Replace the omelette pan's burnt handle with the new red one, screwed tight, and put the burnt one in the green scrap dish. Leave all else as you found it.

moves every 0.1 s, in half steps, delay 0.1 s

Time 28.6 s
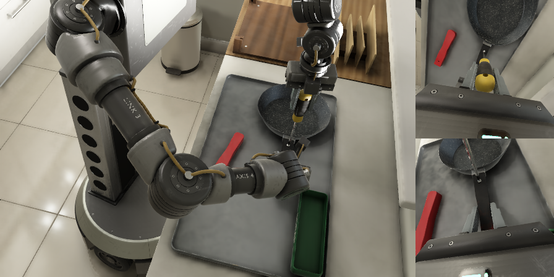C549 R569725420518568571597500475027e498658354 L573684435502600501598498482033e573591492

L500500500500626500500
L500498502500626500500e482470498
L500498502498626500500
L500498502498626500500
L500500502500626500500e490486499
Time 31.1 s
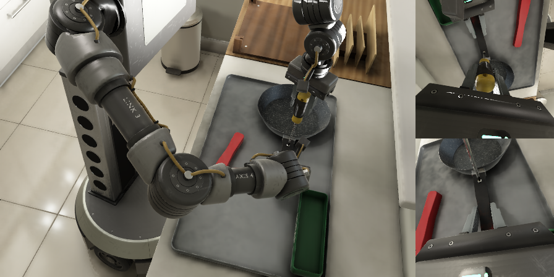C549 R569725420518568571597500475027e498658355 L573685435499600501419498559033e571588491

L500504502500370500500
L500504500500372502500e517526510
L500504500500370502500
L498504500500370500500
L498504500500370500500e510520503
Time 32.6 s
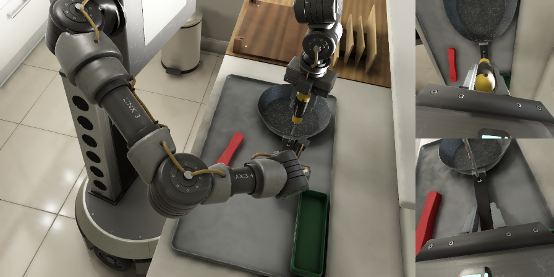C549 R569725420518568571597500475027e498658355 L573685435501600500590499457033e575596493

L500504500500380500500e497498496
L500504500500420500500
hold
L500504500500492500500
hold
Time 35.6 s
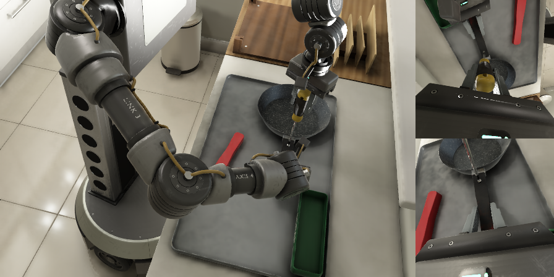C549 R569725420518568571597500475027e498658355 L573684435498600501439498579033e567583491

L500506500500578500500
L500510500500526500500
L500510500500458500500
L500506502500406500500
L500504502500378500500
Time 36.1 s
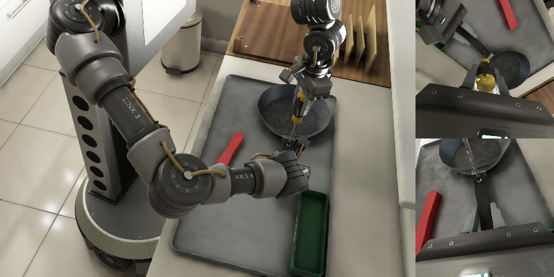C549 R569725420518568571597500475027e498658355 L573685435499600501461498592033e567584490

L500504502500370500500
L500504500500370502500
L500504500500370500500
L498504502500370500500
L498504502500372500500e517526510
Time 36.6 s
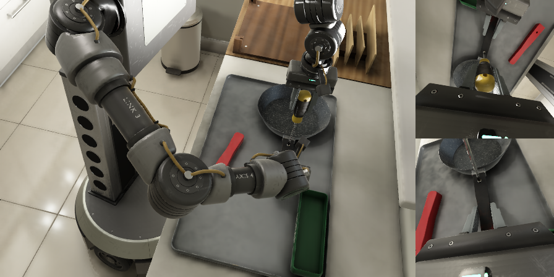C549 R569725420518568571597500475027e498658355 L573685435499600500400499507033e573591492

L500504500500372502500
L500504500500370502500
L498504500500370500500e510518503
L498504500500370500500e504506502
L498504500500370500500e498498498
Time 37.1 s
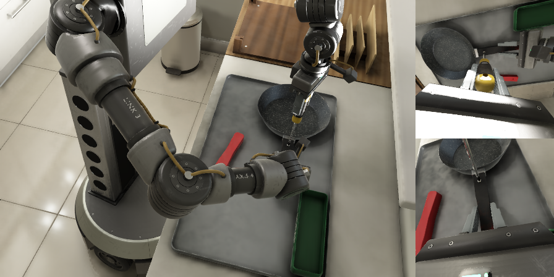C549 R569725420518568571597500475027e498658354 L573685435500600499449499414033e576597494

L500504500500370500500e500504498
L500504500500372500500e498498498
L500504500500370500500e498500498
L500504500500370500500e497498496
L500504500500372500500e497498496
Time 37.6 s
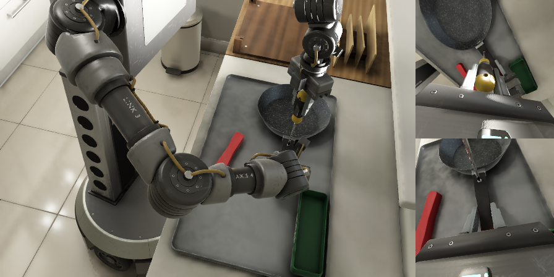C549 R569725420518568571597500475027e498658355 L573685435501600499555499416033e576596494

L500504500500372500500e497502494
L500504500500370500500e497500496
L500504500500370500500e499504496
L500504500500380500500e498498498
L500504500500420500500
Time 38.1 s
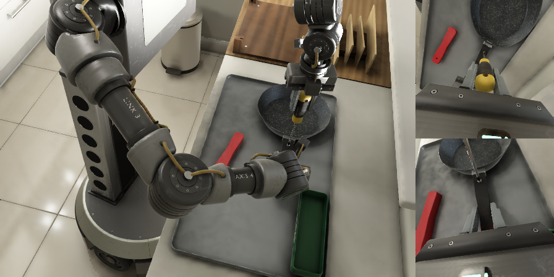C549 R569725420518568571597500475027e498658355 L573685435501600501599499512033e575596492

L500504500500466500500
hold
hold
L500496500
L500490500500508500500
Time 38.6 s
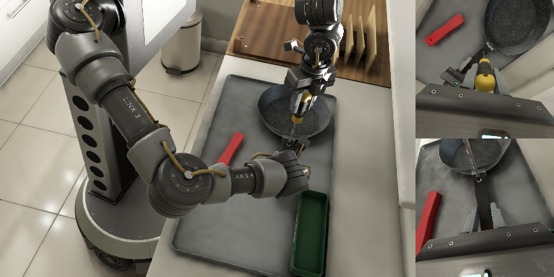C549 R569725420518568571597500475027e498658355 L573685435501600502593499535033e575596492

L500490500500548500500
L498494502498594500500e490472503
L498498502498620500500
L498498502500626500500
L500498500500628500500e482470496
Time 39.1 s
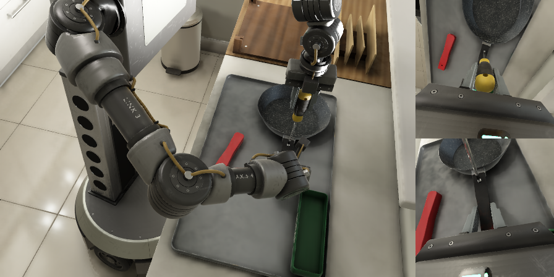C549 R569725420518568571597500475027e498658355 L573684435501600500596499472033e573591493

L500498498500628500500
L500498500500626500500
L500500500500626500500e480472496
L500500502500626500500
L498498502500628500500e490486499
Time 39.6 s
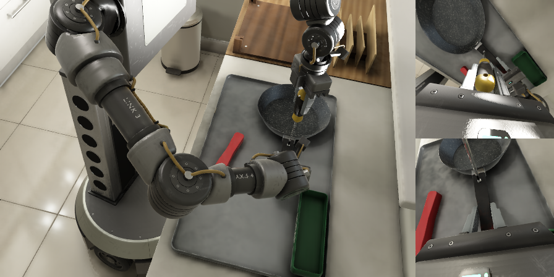C549 R569725420518568571597500475027e498658355 L573684435501600499517499402033e569584492

L498498502500626500500e502500502
L500500502500626502500
L502500500500628502500e500500500
L502498500500628500500e502502500
L500498500498628500500e502502500
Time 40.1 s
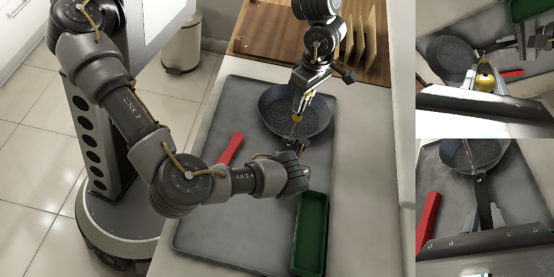C549 R569725420518568571597500475027e498658354 L573684435499600499419498441033e567582491

L500500502500626500500e498500498
L500500502500626500500e500504498
L500500500500628500500e502506498
L500498500500628500500e499502496
L500498500500628502500e499500496
